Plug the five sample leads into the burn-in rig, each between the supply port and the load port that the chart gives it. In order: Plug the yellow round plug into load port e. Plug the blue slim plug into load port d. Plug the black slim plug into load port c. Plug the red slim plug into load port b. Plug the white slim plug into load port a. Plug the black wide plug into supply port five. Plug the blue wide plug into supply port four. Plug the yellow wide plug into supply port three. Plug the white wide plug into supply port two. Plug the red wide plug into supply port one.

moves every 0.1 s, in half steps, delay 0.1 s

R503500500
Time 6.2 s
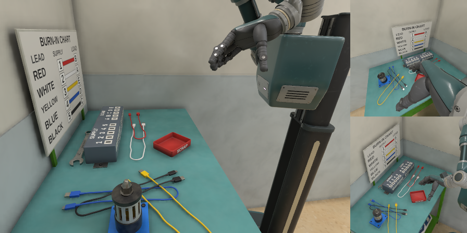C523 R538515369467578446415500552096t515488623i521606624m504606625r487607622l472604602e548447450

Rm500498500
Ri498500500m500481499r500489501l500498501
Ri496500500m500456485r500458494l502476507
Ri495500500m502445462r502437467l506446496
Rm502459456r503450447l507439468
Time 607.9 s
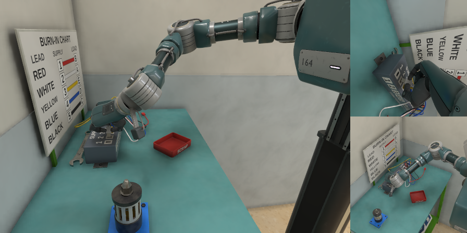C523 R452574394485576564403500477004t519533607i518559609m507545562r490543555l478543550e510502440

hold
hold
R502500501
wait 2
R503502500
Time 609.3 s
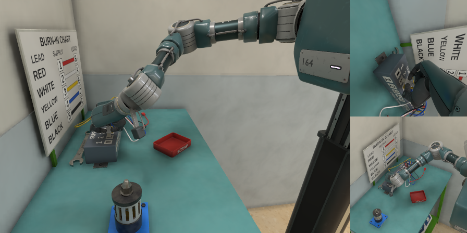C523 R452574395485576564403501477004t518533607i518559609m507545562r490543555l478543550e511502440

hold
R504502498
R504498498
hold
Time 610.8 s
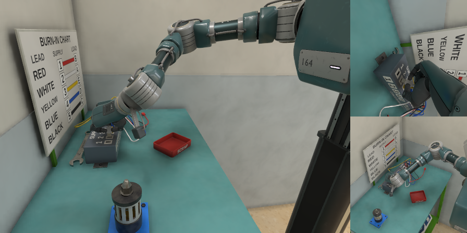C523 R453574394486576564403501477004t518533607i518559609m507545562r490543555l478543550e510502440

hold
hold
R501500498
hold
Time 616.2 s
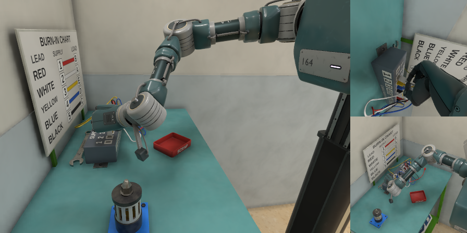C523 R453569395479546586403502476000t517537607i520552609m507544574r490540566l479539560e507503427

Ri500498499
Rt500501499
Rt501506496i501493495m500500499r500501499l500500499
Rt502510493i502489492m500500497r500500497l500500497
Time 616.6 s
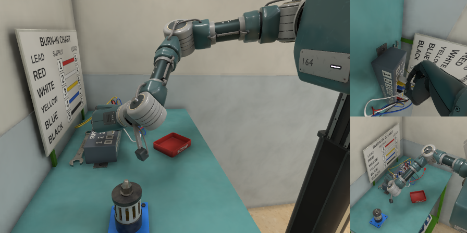C523 R453569394479546586403502476000t517538607i519552609m507544574r490540566l479539560e507503427

Rt502514492i503487491
Rm500500497r500500497l501500497
R503500497t501512493m500500497r500500497l501501498
R503504497m500500497r500500497l501501498
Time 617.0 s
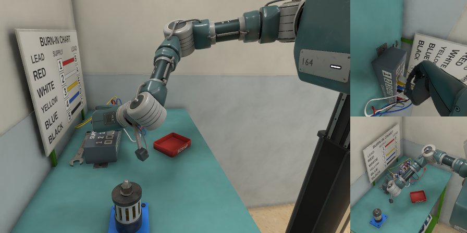C523 R453569395479546586403502476000t518539607i519551608m507544570r490540562l479539556e507503427

R503506497m500500497r500500497l500500498
R501506498m500500497r500500497l500500498
R503508500m500500497l500500498
R503510500m500500497r500501498l500501498
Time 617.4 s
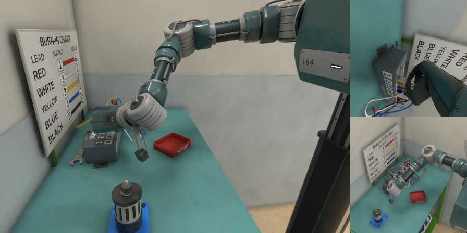C523 R453570394479546586403501476000t518539607i519551608m507544567r490540559l479540553e507503426

R504512498m500500497l500501498e499502494
R504514498m500501498e499502494
R504516498501500498500r499501499l500501499
R504516501
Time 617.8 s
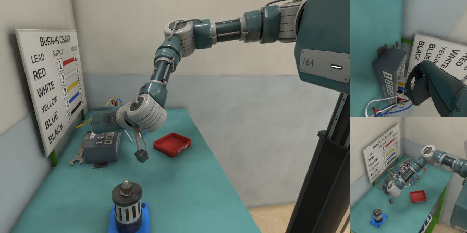C523 R453570394479546586403501476000t518539607i519551608m507545563r490541557l478541551e507503426

R506518499r499501499
R507516501r500502499
R507516501
R507518501
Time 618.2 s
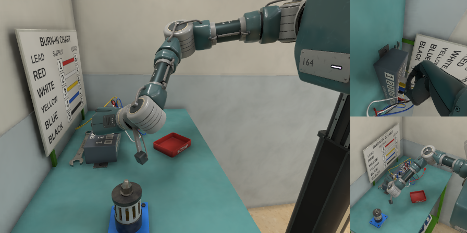C523 R453571394479546586403501476000t517539606i519551608m507545563r490543556l478542551e507504425

hold
R507520501
hold
hold
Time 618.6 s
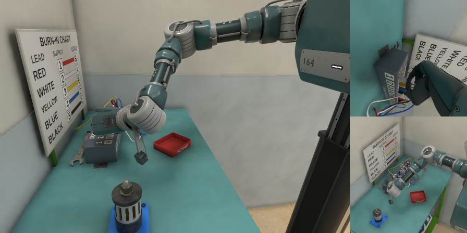C523 R453571394479546586403500476000t517539606i519551607m507545563r490543556l478542551e507504425

R507514501t501510494i502490494r500500501
R507510501t500501499i500500498m500499504r500499502l500499501
R507504501t500491500i499512500m499499509r500499505l500499504
R507498501t500486500i498516500m499500507r500498506l501498505
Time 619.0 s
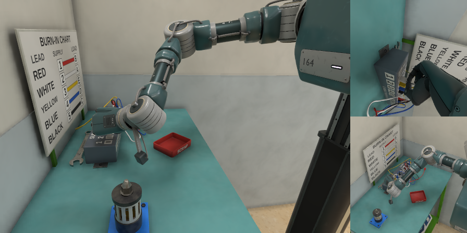C523 R453571394480546586403501476000t517539606i519553607m507544565r490542557l478541552e507504425

R506496499t500485502i498516501m500500503r500499504l500499504
R501494498t500493501i498513501m500500502
R502492494t500498500i499503500m500500504r500500502l500500502
R505488488i500499500
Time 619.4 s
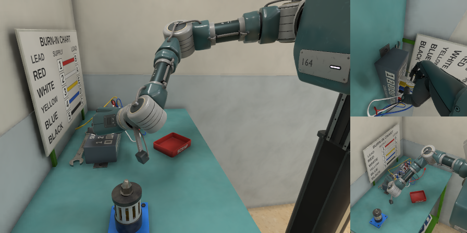C523 R453571394480546586403502476017t517525607i517571608m506544572r490541562l478540556e507504426

R506486477i501497500m500500502r500500502
R510482466i500498500r500500502l500500502
R514478455
R518470447r500499501l501500501e495488465
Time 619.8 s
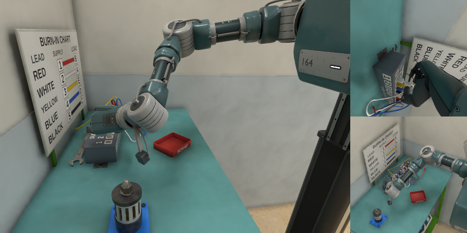C523 R455568389480546586403502476016t517525606i517569608m506544574r490541565l478540559e507503423

R512462463498494499500r500499501l501499501e494476482
R506456487497488495500
R504458508493480489500
R503464515489472485500
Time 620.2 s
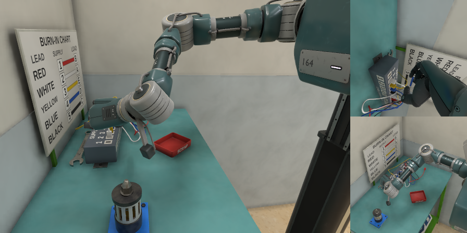C523 R456560383476548584405504470016t517525606i517568608m506544574r490540566l479539560e506498421

R505472519489468483500
R505476522490466484500
R504478524491466482500
R504480527493468481500
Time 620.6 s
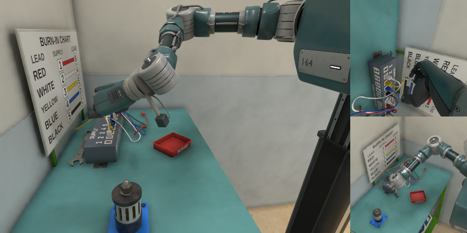C523 R456555388463559572417514446016t517525606i517568608m506544574r490540566l479539560e510489441

R507482529493468481500
R507484532493468481500e537468575
R506486534495468481500
R506488534495468481500
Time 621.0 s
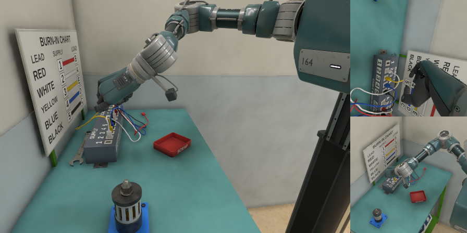C523 R457552394457567561432521430016t517525606i517568608m506544574r490540566l479539560e515485453

R506492536498466480500
R505490538498466480500
R506492539498468480500
R506494539500468482500
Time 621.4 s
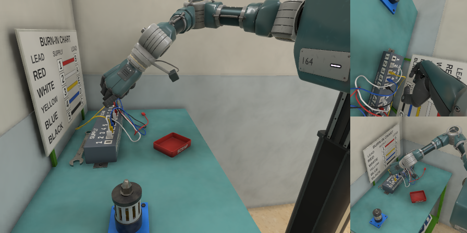C523 R458551402455575548458529414016t517525606i517568608m506544574r490540566l479539560e525480468

R508498540501468480500
R507498542503466481500
R507498542503466481500
R506498539504468483500
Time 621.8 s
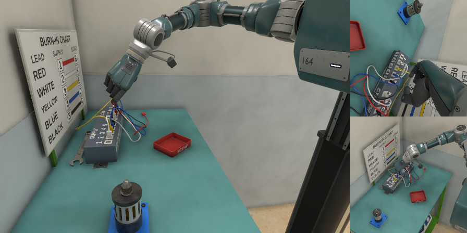C523 R459551410455580539481534408016t517525606i517568608m506544574r490540566l479539560e530479473

R505498525502480488500
hold
hold
R503498497
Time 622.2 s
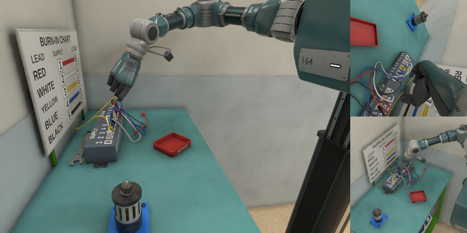C523 R460551414457583534494535407016t517525606i517568608m506544574r490540566l479539560e533479476

R504498501501498498500
R506498518502486494500
R506500536503474487500
R508500546504468483500
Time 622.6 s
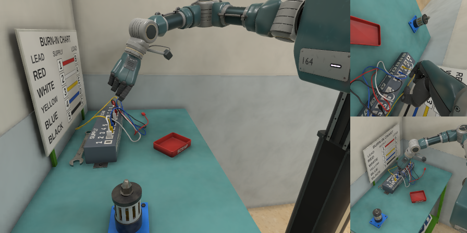C523 R460551416457584532501537407016t517525606i517568608m506544574r490540566l479539560e534479477

R508498543505466481500
R508500543507466482500
R508500543507466482500e494502495
R510500545507466482500e491500492
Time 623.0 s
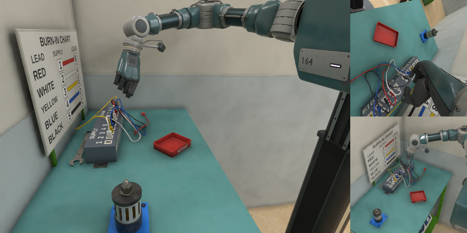C523 R461551426462589526529538412016t517525606i517568608m506544574r490540566l479539560e535481478

R510498545507466482500e488500490
R510500545508466484500e486502488
R510500545508466484500e487498487
R509500542508468484500e484498484
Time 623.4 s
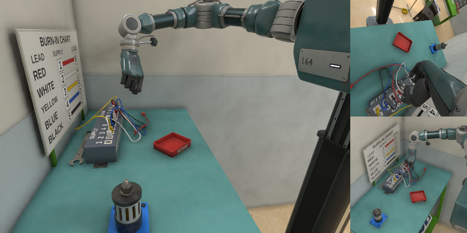C523 R463552436468592521554536424016t517525606i517568608m506544574r490540566l479539560e533481477

R509498542510468482500e481500482
R511500540510466482500
R509502539510466482500
R509502539511468483500
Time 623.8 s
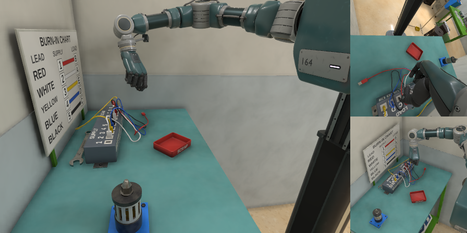C523 R465552446476595519577531445016t517525606i517568608m506544574r490540566l479539560e529480473

R509504539514468483500
R509506539514468483500
R509510536514468483500
R509514536514468486500
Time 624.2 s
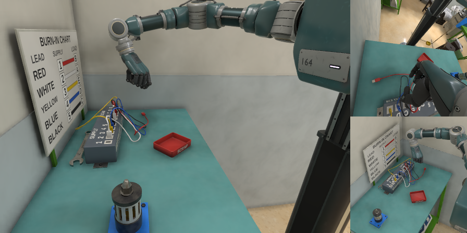C523 R467553454483596523591524467016t517525606i517568608m506544574r490540566l479539560e525481468

R509516533516466487500
R510520532517466486500
R508524530517468486500e481506476
R507528529517468489500
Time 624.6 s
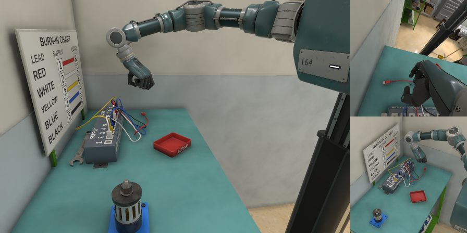C523 R468557461486595529598517490016t517525606i517568608m506544574r490540566l479539560e523483466

R508532528517468489500
R509538526519468490500
R509542523519468490500
R507548516519468493500
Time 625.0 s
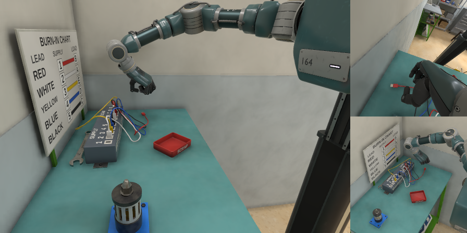C523 R469564468486592537599509515016t517525606i517568608m506544574r490540566l479539560e521484463

R507558514519468493500
R505566509517472496500
R505570504511480496500
R504562501506490499500
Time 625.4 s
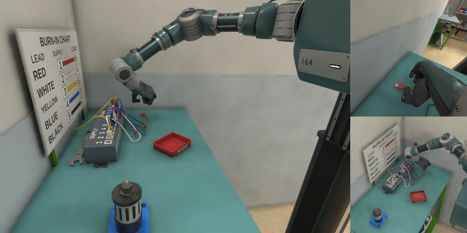C523 R469579471482587545593500537016t517525606i517568608m506544574r490540566l479539560e518492458

R504548498
R504526498
R504508498500500500500
hold
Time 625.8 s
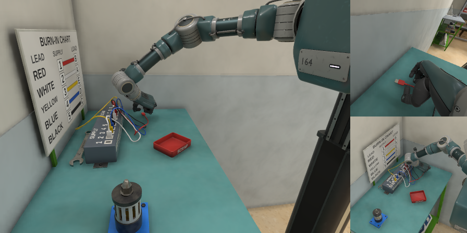C523 R469586471481587546592500538016t517525606i517568608m506544574r490540566l479539560e517497456

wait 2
R501498498
R502500501t500503499i500497499m500500499r500500499l500500499
R501504506t500501500i500499500m500500499r500501500
R501506508t500503499i500497499r500500499
R501506508502498501500t500500501i500500501m500500501r500500501
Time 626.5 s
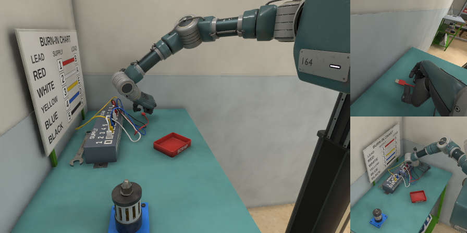C523 R469586472481587546592500539013t517527606i517567607m506544574r490540566l479539559e517497456

R502504507m500500501
R502504507l500500501
R501506508e503514500
R501506508500498500500e503518503
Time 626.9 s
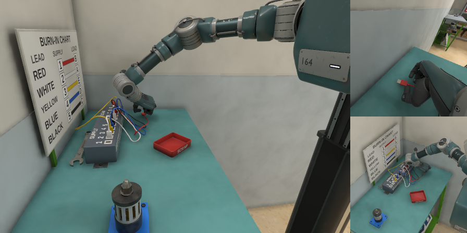C523 R469588474481587546592500539013t517527607i517567608m506543574r490540566l479539560e517499456

R501506508
R502504507
R501506506
R501506506500498500500e501518498
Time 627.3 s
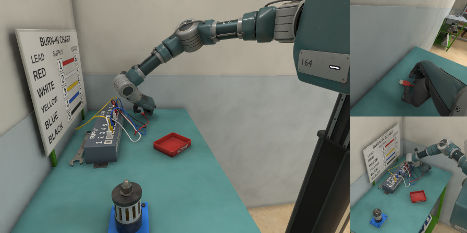C523 R469589476480587546592500540013t517527607i517567608m506543574r490540567l479539560e518500457

R502508504
R505508504
R502508501
R501510498
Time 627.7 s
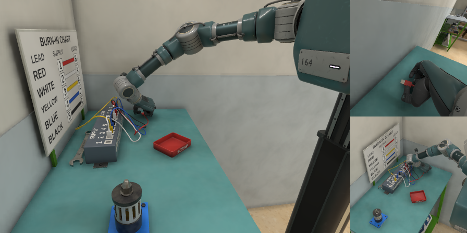C523 R468592477480587545591500541013t517527607i517567608m506543574r490540567l479539560e518503457

R503510497
R503508500
R503508500
R503510500
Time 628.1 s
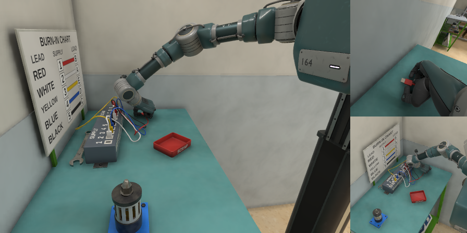C523 R468593477480587545591499541013t517527607i517567608m506543574r490540567l479539560e518504456

R503498500i500501500
hold
hold
hold
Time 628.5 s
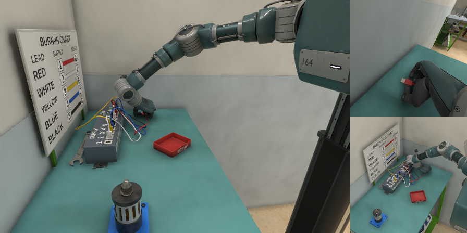C523 R468594477480587545591500541014t517527606i518567608m506544574r490540567l479539560e518505456

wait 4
R503500497
hold
Rt499500499
hold
Ri499500500
hold
R503500500t501502501i500498501
Rt501504501i501496501
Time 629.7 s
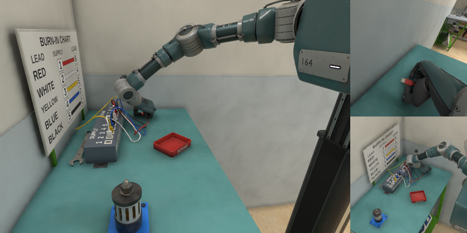C523 R468594477480587545591499541013t517527606i517567607m506544574r490540567l479539560e518505456

R501502498
R500504500t500503500i500495500
R501506498t500502500i500495500
R503508500t500502500i500495500
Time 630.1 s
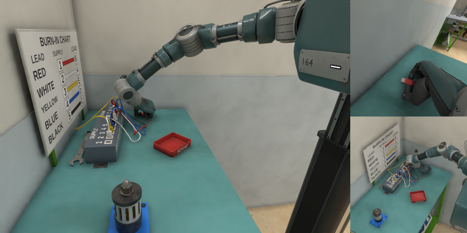C523 R468594477480587545591499541008t518531606i518564608m506544574r490540567l479539560e518505456

Ri500495500
Rt499503500
Rt499501499i500499499r500500499l500500499
Rt500505498i501496498m500500497r500500497l501501498
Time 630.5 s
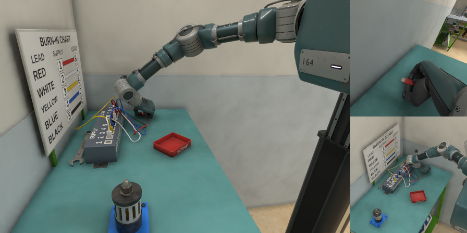C523 R468594477480587546591499541005t518532606i518560607m506544574r490540567l479539560e518505456

Rt500508496i501492496l501500497
Rt500508497m500500497r500500497l501500497
R501506498t500508497i501491497m500500497r500500497
Rt500510496i502489496m500500497r500500497l500500497
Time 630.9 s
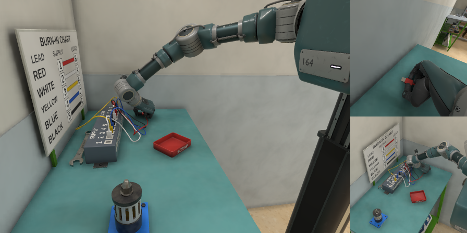C523 R468594477480587546591499541004t518533605i518560606m506544571r490540563l479539556e518505455

R501502498t501514494i503486494m500500497r500500497
R501496498t501514493i503486493m500500497r500500497l500501498
R502488501t501515492i501484491m500500497r500500497l500501498
R503476500m500500497l500501498
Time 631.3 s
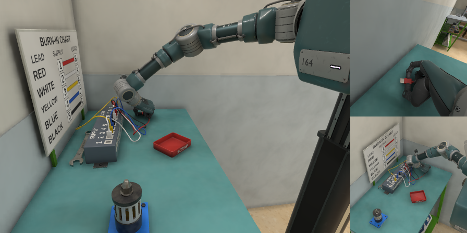C523 R468594477480587545591499541003t518534606i527559608m506544567r491540559l479540554e518505456

R504454498t502511494i495488493m500500497r500501498l500501498
R503434497499504502500t502506497i499492495m500500497l500501498
R502426494493516505500i502492496m500501498
R503430490486528507500r499501499l500501499
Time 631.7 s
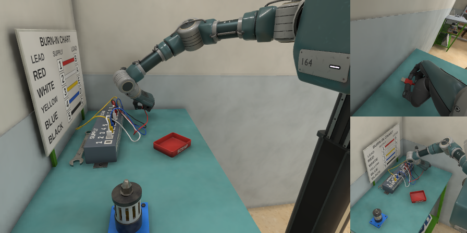C523 R468582477481588544593502537003t519533606i518559608m506544563r491541557l478541551e520498461

R504438485485534508500t501509496i502491495e507470514
R505444481485534508500t500507497i501492496r499501499
R505450475487534510500r500502499
R506458474487536510500
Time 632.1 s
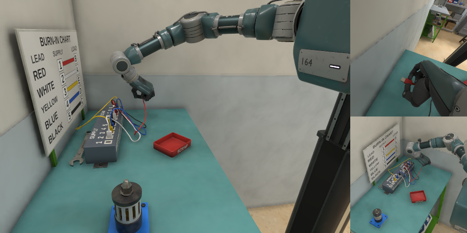C523 R469571474485591539598510516004t518533606i518559608m506545563r490542556l478542551e522493464

R507464472488536511500
R507468470488534514500
R507470467488534514500
R507474467488534514500
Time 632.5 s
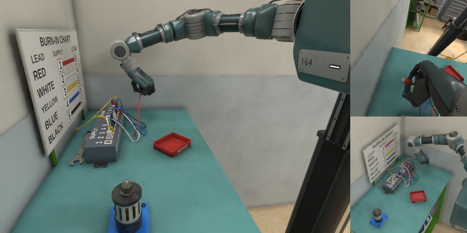C523 R470564468486592535598519489004t518533606i518559608m506545563r490543556l478542551e524490468

R508478465490534512500
R507482464491536514500
R506486461491536514500e513492516
R506490461491534514500
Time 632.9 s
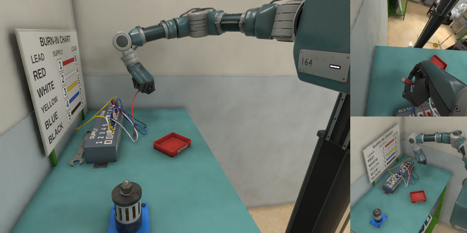C523 R471560460485593533589527463004t518533606i518559608m506545563r490543556l478542551e528489472

R506492461493534515500i502492495
R505494460493536515500
R505496460494536513500
R503498459496536515500i501492496
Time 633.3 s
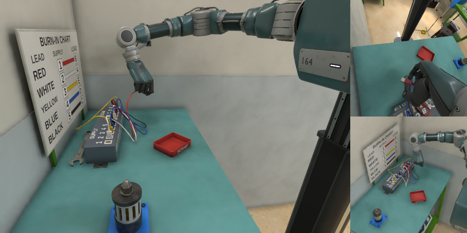C523 R471559452484593532573533441004t518533606i519559608m506545563r490543556l478542551e531488475

R503498456496536515500
R503496456496536515500
R502498454494534513500
R499498455494534513500
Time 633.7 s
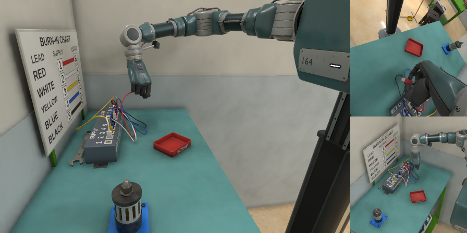C523 R472559442483592534549538422004t518533606i518559608m506545563r490543556l478542551e535488478

R497498453497536513500
R497496453497536513500
R497498453497536513500
R494498454495536512500
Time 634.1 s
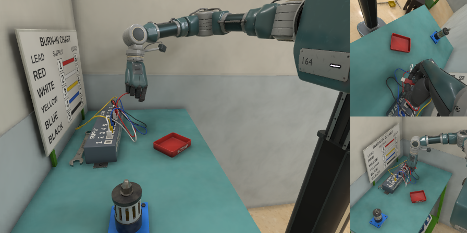C523 R471559434483592537527540412004t518533606i518559608m506545563r490543556l478542551e535488479

R494498454495536512500
R493498452496536515500
R491498451496536515500
R490498453497536513500
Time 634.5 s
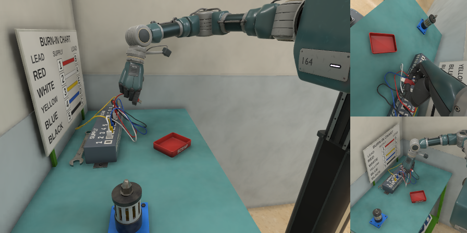C523 R468559423484591539495538408004t518533606i518559608m506545563r490543556l478542551e534488478

R489498454497536513500
R489498454496536515500
R489498454496536515500
R489500454497534516500
